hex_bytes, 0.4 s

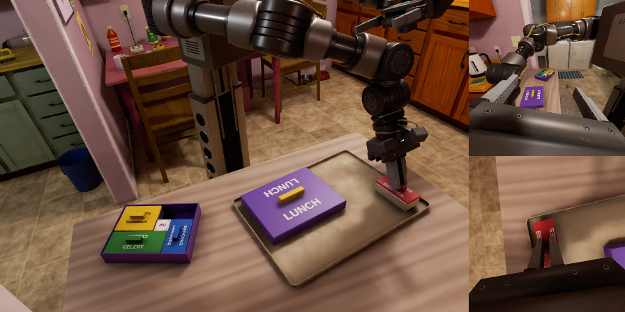R 336 506 512, 18 92 -36, -89 0 -45, 11. L 333 214 771, -90 12 -43, -38 29 88, 110. Camera 562, -7 60 80, 99 12 0

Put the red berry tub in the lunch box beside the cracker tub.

8B591552B83A80277DFFE800800800800800800000
